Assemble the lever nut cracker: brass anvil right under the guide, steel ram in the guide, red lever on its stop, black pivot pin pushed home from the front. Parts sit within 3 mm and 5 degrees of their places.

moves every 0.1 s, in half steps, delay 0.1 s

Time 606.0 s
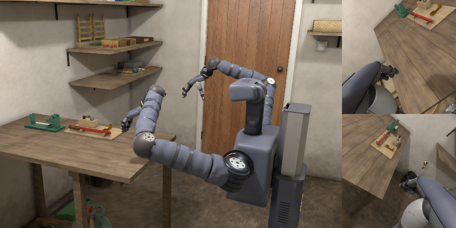C516 R536607708500600500410500544096t515488623i521606624m504606625r487607622l472604602e633586689 L465625615500600500590500456096t515512623i521394624m504394625r487393622l472396602e479607529

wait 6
Ri501500500r500495501
Rm501500500r500472499l501485506
Ri502500500m502500500r501440477l505454502
Rm502500500r502441452l507436478
Rr505465447l506452454
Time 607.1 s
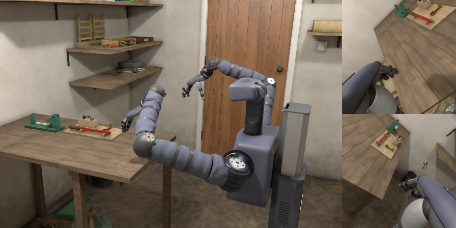C516 R536607708500600500410500544096t515488623i522605624m505606625r485575619l473586609e633586689 L465625615500600500590500456096t515512623i521394624m504394625r487393622l472396602e479607529

Rr503491467l504480456
Rr500499491l501498479
Rr500500498l500502495
Rr499501498l501501497
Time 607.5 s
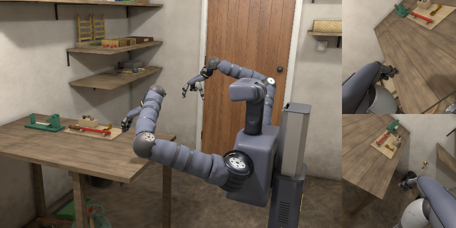C516 R536607708500600500410500544096t515488623i523606624m506606625r491540568l478538562e633586689 L465625615500600500590500456096t515512623i521394624m504394625r487393622l472396602e479607529

Rt500504501i501493501m500496500
Rt500512501i501485501m500488500
Rt500511501i500486501m500488500
Rt500513500i500489500m500488500
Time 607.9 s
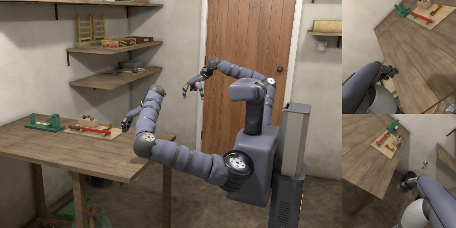C516 R536607708500600500410500544086t515495624i524594626m506599625r490540566l479539559e633586689 L465625615500600500590500456096t515512623i521394624m504394625r487393622l472396602e479607529

Rt500512500i500489500m500488500
Rt500513500i500489500m500488500
Rt500513500i500489500m500488500
Rt500512500i500494500m500488500
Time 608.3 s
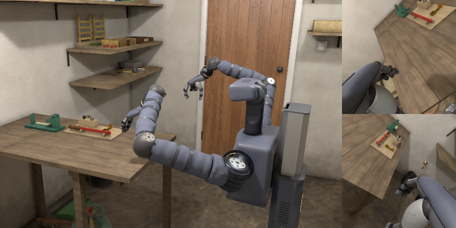C516 R536607708500600500410500544057t515510624i524581626m506584625r490540566l479539559e633586689 L465625615500600500590500456096t515512623i521394624m504394625r487393622l472396602e479607529

Rt500509500i500495500m500495500
Rt500502500i500496500m500495500
Rt500502500m500497500
Rt500508499i499495499m500494499r500500499
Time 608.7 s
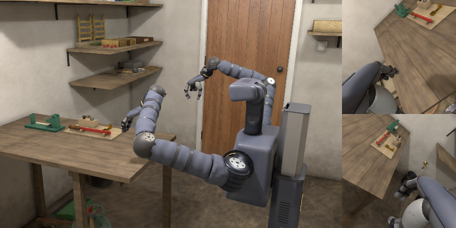C516 R536607708500600500410500544040t515519624i524574626m506575625r490540566l479539559e633586689 L465625615500600500590500456096t515512623i521394624m504394625r487393622l472396602e479607529

Rt500502500i500499500m500498500
hold
hold
Rt500498500
hold
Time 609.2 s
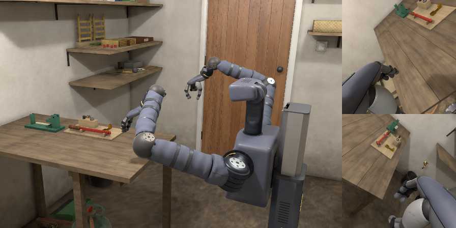C516 R536607708500600500410500544036t515521624i524572626m506572625r490540566l479539559e633586689 L465625615500600500590500456096t515512623i521394624m504394625r487393622l472396602e479607529

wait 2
L500498500
R500494500e500494500 L500494500e500494500
R500486500e500486500 L500486500e500486500
R501476498e500476500 L501476498e500476500
R501468498e500468500 L501468498e500468500
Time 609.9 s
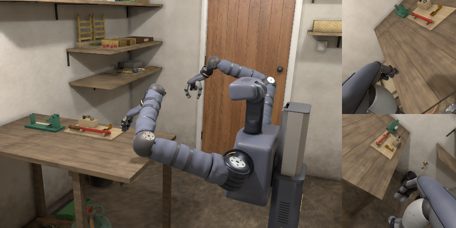C516 R536606708500600500410500544036t515521624i524572626m506572625r490540566l479539559e633584689 L465623615500600500590500456096t515512623i521394624m504394625r487393622l472396602e479605529

R500462500e500462500 L500462500e500462500
R500456500e498458499 L500456500e500458500
R500450500e496454498 L500450500e501456503
R500452500e498456499 L500452500e501456503
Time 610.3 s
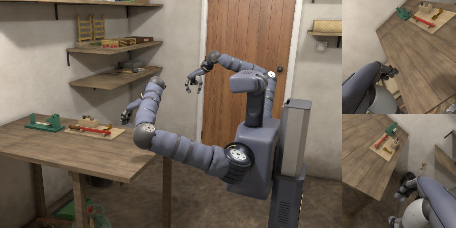C516 R536597708500600500410500544036t515521624i524572626m506572625r490540566l479539559e633576689 L465614615500600500590500456096t515512623i521394624m504394625r487393622l472396602e480597529

R500456500e500458500 L500456500e500456500
R500458500e500458500 L500460500e500458500
R500460500e500460500 L500460500e500460500
R500460500e500460500 L500460500e500460500
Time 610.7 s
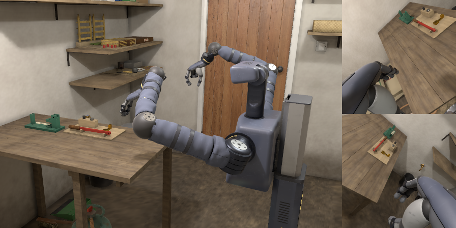C516 R536587708500600500410500544036t515521624i524572626m506572625r490540566l479539559e633566689 L465604615500600500590500456096t515512623i521394624m504394625r487393622l472396602e480587529

R500458500e500458500 L501456498e500458500
R501460498e500458500 L501460498e500458500
R501460498e500460500 L500460500e500460500
R500460500e500462500 L500460500e500460500
